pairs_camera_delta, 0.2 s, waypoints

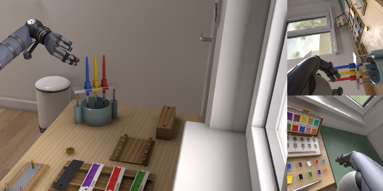R -426 136 590, -4 90 42, 58 37 -73, 96, tips 15 -12 123, 21 106 124, 4 106 125, -13 107 122, -28 104 102. L -249 -128 1290, 87 47 16, -7 -21 98, 18, tips 15 -30 124, 24 -63 126, 6 -63 125, -10 -40 66, -21 -39 60. Base. Camera 1411, 4 -90 -42

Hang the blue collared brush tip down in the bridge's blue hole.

R: position x=+0 y=+0 z=+0 | L: position x=+8 y=+4 z=+24 rotation rx=-4.3 ry=-2.9 rz=+7.3 thumb thumb_x=+0 thumb_y=+0 thumb_z=+0 index index_x=+0 index_y=+1 index_z=+0 middle middle_x=+0 middle_y=+0 middle_z=+0 ring ring_x=+0 ring_y=+0 ring_z=+0 little little_x=+0 little_y=+0 little_z=-1 | base forward=+0 left=+0 turn_left=+0.0
